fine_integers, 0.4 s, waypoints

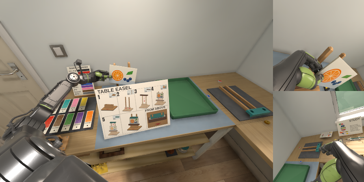R 390 -300 463, 67 51 -54, 57 -82 -5, 96, tips 15 -12 123, 21 106 124, 4 106 125, -13 107 122, -28 104 102. L 539 484 233, 52 -82 -25, -80 -57 18, 0, tips 15 -40 123, 24 -54 125, 5 -54 125, -10 -43 56, -22 -42 51. Base. Head 29 41. Camera 94 41 628, 66 36 -66, 48 -88 0
39033,-29951,46294,-23927,-7147,-12845,9600,1494,-1205,12306,2112,10565,12424,394,10633,12532,-1255,10669,12162,-2815,10436,10223,53881,48377,23331,18860,-8058,13197,0,1485,-3982,12341,2406,-5359,12497,542,-5352,12452,-1022,-4318,5606,-2197,-4192,5054,0,0,0,5002,7194

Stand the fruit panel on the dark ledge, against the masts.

39108,-29975,46265,-23928,-7145,-12845,9600,1492,-1200,12307,2112,10562,12425,393,10631,12533,-1256,10666,12164,-2816,10434,10224,55158,48584,19955,18907,-8048,13316,0,1708,-5822,11530,2114,-4537,12087,519,-4657,12105,-1057,-4270,5595,-2159,-4193,5045,18,-11,-3,4996,7195
